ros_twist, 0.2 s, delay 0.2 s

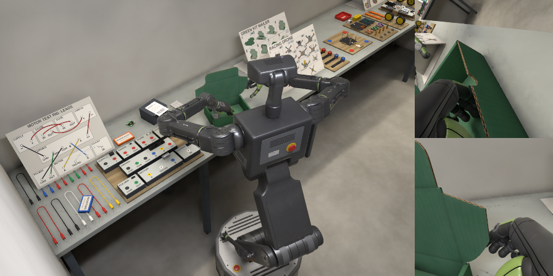R 547 -194 952, 12 71 -70, 99 -5 12, 70, tips 15 4 125, 21 89 126, 4 89 126, -13 90 121, -28 91 109. L 482 -2 868, 24 -4 -97, 6 100 -2, 58, tips 13 -11 124, 20 -82 125, 4 -84 125, -13 -86 122, -26 -84 110. Base. Camera -917 671 2212, 67 -27 -69, -41 -91 -3

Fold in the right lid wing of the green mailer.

right_twist: {linear: {x: 0.000, y: -0.002, z: -0.001}, angular: {x: 0.00, y: 0.00, z: 0.00}}
right_gripper: {position: 0.070}
right_thumb: {thumb_x: 0.000, thumb_y: 0.000, thumb_z: 0.000}
right_index: {index_x: 0.000, index_y: 0.000, index_z: 0.000}
right_middle: {middle_x: 0.000, middle_y: 0.000, middle_z: 0.000}
right_ring: {ring_x: 0.000, ring_y: 0.000, ring_z: 0.000}
right_little: {little_x: 0.000, little_y: 0.000, little_z: 0.000}
left_twist: {linear: {x: -0.002, y: -0.002, z: 0.001}, angular: {x: 0.00, y: 0.00, z: 0.00}}
left_gripper: {position: 0.059}
left_thumb: {thumb_x: 0.000, thumb_y: 0.000, thumb_z: 0.000}
left_index: {index_x: 0.000, index_y: 0.000, index_z: 0.000}
left_middle: {middle_x: 0.000, middle_y: 0.000, middle_z: 0.000}
left_ring: {ring_x: 0.000, ring_y: 0.000, ring_z: 0.000}
left_little: {little_x: 0.000, little_y: 0.000, little_z: 0.000}
cmd_vel: {linear: {x: 0.000, y: 0.000}, angular: {z: 0.00}}
